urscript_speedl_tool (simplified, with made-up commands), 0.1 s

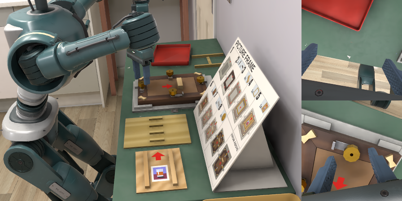R -77 589 1286, -1 100 -1, -53 0 85, 55. L -65 507 1576, 0 100 0, 3 0 -100, 110. Base. Camera 662, -4 47 88, 100 8 0

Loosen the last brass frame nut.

right: speedl(in_tool([-0.089, 0.001, -0.017, 0.02, -0.01, -1.67]), a=5)
right: rq_move(128)
left: speedl(in_tool([0.000, 0.000, 0.000, 0.00, 0.00, 0.00]), a=5)
left: rq_move(0)
set_base([0.000, 0.000, 0.00])
